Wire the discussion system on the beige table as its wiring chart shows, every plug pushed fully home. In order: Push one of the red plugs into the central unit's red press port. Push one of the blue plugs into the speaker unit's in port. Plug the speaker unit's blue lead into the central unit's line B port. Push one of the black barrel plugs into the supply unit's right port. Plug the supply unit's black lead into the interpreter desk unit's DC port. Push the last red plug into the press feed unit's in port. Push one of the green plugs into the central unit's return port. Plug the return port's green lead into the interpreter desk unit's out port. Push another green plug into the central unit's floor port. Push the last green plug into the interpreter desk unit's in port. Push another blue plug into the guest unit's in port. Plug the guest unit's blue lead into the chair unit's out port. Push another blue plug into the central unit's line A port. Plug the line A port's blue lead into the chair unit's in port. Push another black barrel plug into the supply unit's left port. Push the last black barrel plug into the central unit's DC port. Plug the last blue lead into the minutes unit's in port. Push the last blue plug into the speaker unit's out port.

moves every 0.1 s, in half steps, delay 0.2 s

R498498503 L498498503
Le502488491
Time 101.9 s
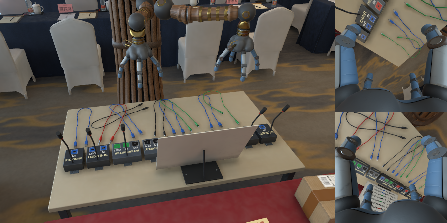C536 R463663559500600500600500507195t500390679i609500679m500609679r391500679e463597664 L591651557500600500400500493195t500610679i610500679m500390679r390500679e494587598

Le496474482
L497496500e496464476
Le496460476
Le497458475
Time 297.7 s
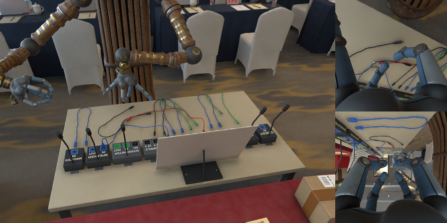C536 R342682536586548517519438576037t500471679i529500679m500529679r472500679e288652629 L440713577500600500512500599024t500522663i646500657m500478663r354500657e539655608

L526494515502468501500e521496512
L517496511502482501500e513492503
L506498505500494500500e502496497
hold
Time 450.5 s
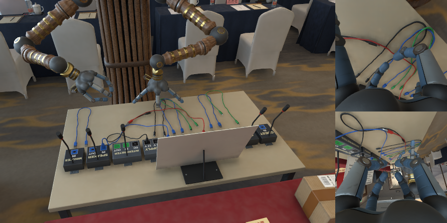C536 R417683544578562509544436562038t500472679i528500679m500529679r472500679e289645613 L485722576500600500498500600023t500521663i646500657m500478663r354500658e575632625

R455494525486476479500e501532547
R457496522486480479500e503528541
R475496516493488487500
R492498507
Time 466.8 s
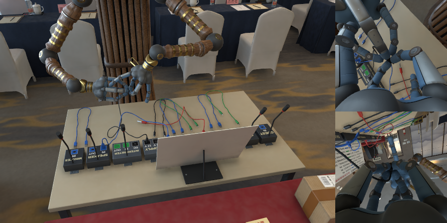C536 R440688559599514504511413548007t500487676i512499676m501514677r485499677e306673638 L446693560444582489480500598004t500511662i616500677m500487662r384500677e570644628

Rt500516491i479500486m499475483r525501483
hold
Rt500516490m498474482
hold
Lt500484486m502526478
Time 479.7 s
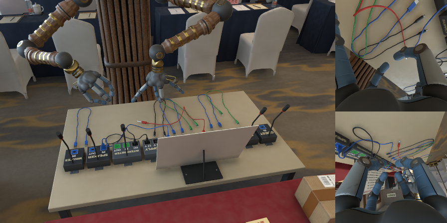C536 R418684537569572498564440549038t500471679i529500679m500529679r471500679e293647611 L483701557500600500524500403024t500522663i646500657m500478663r354500658e567590600

R465492526490474480500 L449502480500536500500
R463492527490474480500 L448502479499536502500
R465494528489474479500 L450510483499536502500
R466492527487476477500 L457516484497534500500
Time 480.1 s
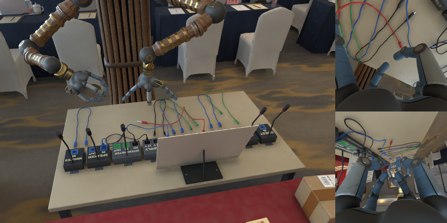C536 R410683543579561508542437565038t500471679i529500679m500529679r471500679e291653622 L472703552500600501496501400024t500522663i646500657m500478663r354500658e557591591

R467494525488478480500 L463530486497530500500
R480496515493486487500 L475554490500518500500
L488568496500506500500e473544489
L497546500
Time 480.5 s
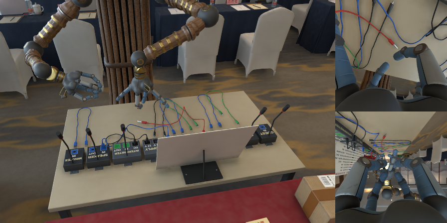C536 R403681548585550516522438575038t500471679i529500679m500529679r471500679e292657628 L463707548500600500473500404024t500522663i646500657m500478663r354500658e550594587

R503498502 L500512503
hold
hold
hold
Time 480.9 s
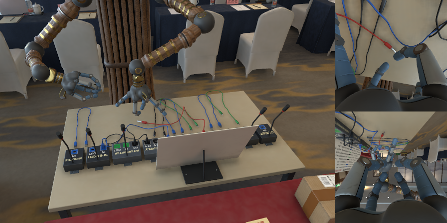C536 R402681549586548517519438576038t500471679i529500679m500529679r471500679e292658629 L461716547500600500471500404024t500522663i646500657m500478663r354500658e547600585

hold
R503500502 L504500501
R503500502 L504500501
R503500502
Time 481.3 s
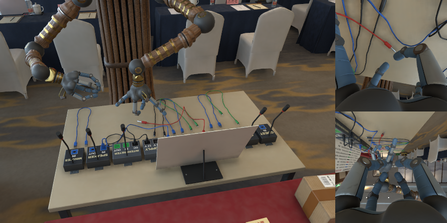C536 R402681549586548517519438576038t500471679i529500679m500529679r471500679e292658629 L461716547500600500471500404024t500522663i646500657m500478663r354500658e547600585

L502498501
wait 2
L504536501
L507570501500498500500
L508578503e486548502
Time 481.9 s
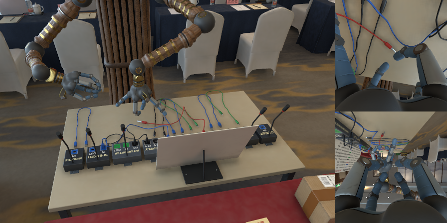C536 R402682549586548517519438576038t500471679i529500679m500529679r471500679e292658628 L461717547500600500471500404024t500522663i646500657m500478663r354500658e546602585

L506566502e486540502
L503552502e489536504
L505540504e490526503
L503522502
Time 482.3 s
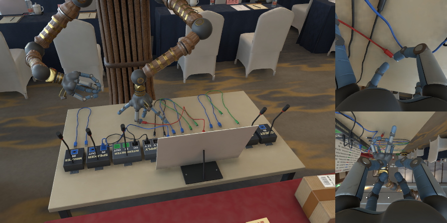C536 R403682549586548517519438576038t500471679i529500679m500529679r471500679e292658629 L462734547500600501472501404024t500522663i646500657m500478663r354500658e543611586

hold
hold
Lt500496500m500505500
hold
Lt500496500
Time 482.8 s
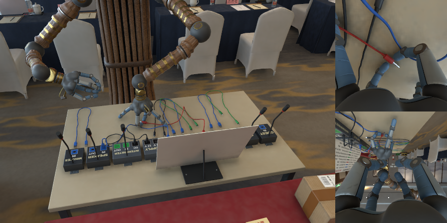C536 R402682549586548517519438576038t500471679i529500679m500529679r471500679e292658629 L463738547500600500472500404023t500522662i646500657m500478663r354500658e543613586

Lt500496500m500505500
Lt500496501
Lt500498500m500501500
Lt500495495i497500503m500509493r503500502
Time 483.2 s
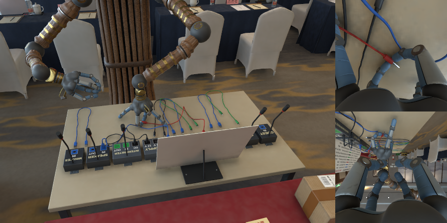C536 R402682549586548517519438576038t500471679i529500679m500529679r471500679e292658629 L463738547500600500472500404012t500516663i646500657m500484663r354500658e543613586

Lt500489490i494500505m500518485r507500506
Lt500485486i492500506m500525478r508500506
Lt500486488i492500506m500523480r508500506
L500488503t500485488i492500506r508500506
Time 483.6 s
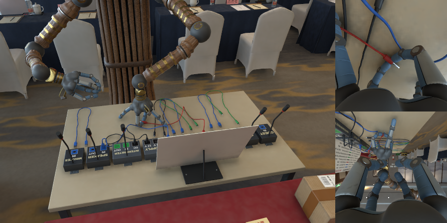C536 R402682549586548517519438576038t500471679i529500679m500529679r471500679e292658629 L463738547500600500472500404009t500514661i642500661m500486661r359500661e543613586

L502474501i492500506m501523481r508500506
L502456501i492500505r508500505
L502440501i492500505r508500505
L502428504i492500505r508500505e512458497
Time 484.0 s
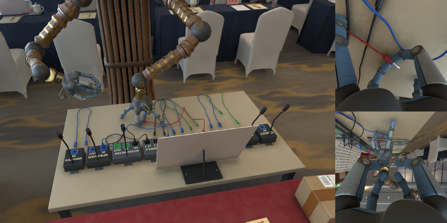C536 R402682549586548517519438576038t500471679i529500679m500529679r471500679e292658629 L463735547500600500472500404008t500514661i633500667m500486661r367500667e544612586

L500416503i492500505r508500505e517444498
L500418503500496500500i491500504r509500504e516448500
L502432504500488500500e512464501
L503452505502478501500i495500502r505500502e512478504
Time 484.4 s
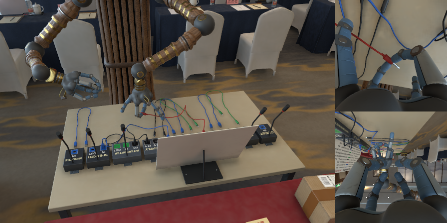C536 R403682549586548517519438576038t500471679i529500679m500529679r471500679e292658629 L463720547500600499472499404008t500514661i624500673m500486661r376500673e547601586

L505472507502470501500
L504488508503466500500
L504492508501464498500
L504494508500464500500
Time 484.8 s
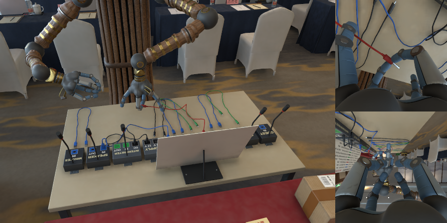C536 R403682549586548517519438576038t500471679i529500679m500529679r471500679e292658628 L463708548500600500490500400008t500514661i616500676m500486661r384500677e551596587

L505494509500464500500
L505494509500464500500
L504494508500464500500e505502504
L505494509500466500500e503500502
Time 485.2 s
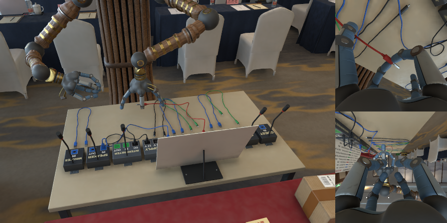C536 R402682549586548517519438576038t500471679i529500679m500529679r471500679e292658628 L464707549500600500519500402008t500514661i616500677m500486661r384500677e553598589

L505492509500466500500
L505492509500464500500
L504492508500464500500
L504494508500464500500
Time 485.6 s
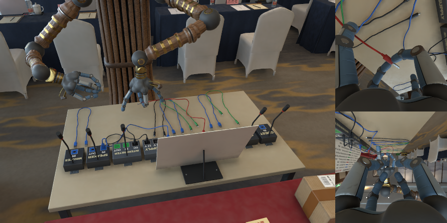C536 R402682549586548517519438576038t500471679i529500679m500529679r471500679e292658629 L465706551500600500545500411008t500514661i616500677m500486661r384500677e555598590

L504494508500464500500
L505494509500466500500e505504504
L505494509500466500500e505502504
L504494508500464500500e506504505
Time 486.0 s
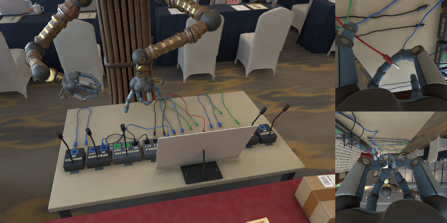C536 R403682549586548517519438576038t500471679i529500679m500529679r471500679e292658628 L465705552500600500566500425008t500514661i616500677m500486661r384500677e556600591

L504494508500464500500
L505492509500466500500
L505492509500466500500
L504494508500464500500
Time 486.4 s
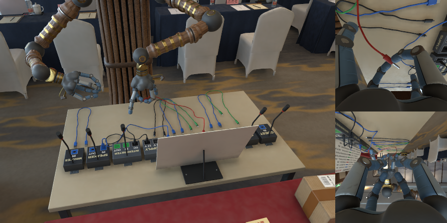C536 R402682549586548517519438576038t500471679i529500679m500529679r471500679e292658629 L466704554500600500584500446008t500514661i616500677m500486661r384500677e557600592

L504494508500464500500
L505494509500464500500
L505494509500464500500e508504506
L504492508500466503500
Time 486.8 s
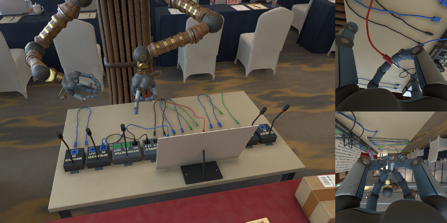C536 R402682549586548517519438576038t500471679i529500679m500529679r471500679e292658629 L467702555500600500597500474008t500514661i616500677m500486661r384500677e560604595

L504492508499466504500
L507494508499466507500
L508494509500466510500
L505494509500466513500
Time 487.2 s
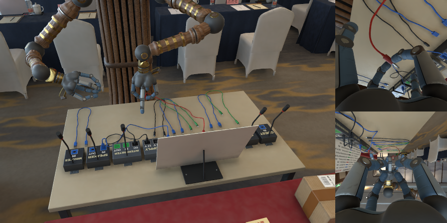C536 R402682549586548517519438576038t500471679i529500679m500529679r471500679e292658628 L468701557498600499600502502008t500514661i616500677m500486661r384500677e563606598

L505494509500466513500e525520530
L507494508501466511500
L507494508501468511500
L505494509503468512500
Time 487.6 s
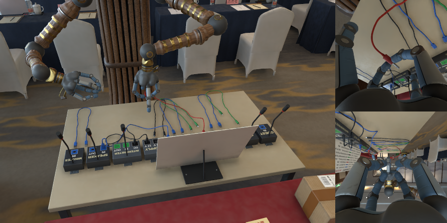C536 R403682549586548517519438576038t500471679i529500679m500529679r471500679e292658628 L468700558489599498595511528008t500514661i616500677m500486661r384500677e569610605

L505494509504466514500
L505494509504466514500
L505494509504468514500e520524536
L507494508504468514500e518520535
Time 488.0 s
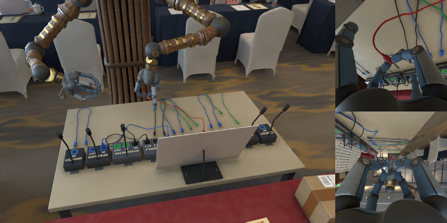C536 R403682549586548517519438576038t500471679i529500679m500529679r471500679e292658628 L469698559481598497583518552008t500514661i616500677m500486661r384500677e574617613

L507494508504468514500
L504494508507468513500
L505494509507468513500
L505494509507468513500
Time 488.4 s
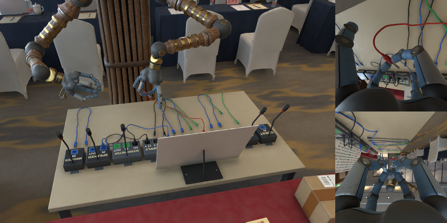C536 R403682549586548517519438576038t500471679i529500679m500529679r471500679e292658628 L470697561472596494565523572008t500514661i616500677m500486661r384500677e578622621

L507494508509468515500
L504494508510468513500
L505494509510468513500
R519500508501500496500e508504493 L505494509512470514500e507524536
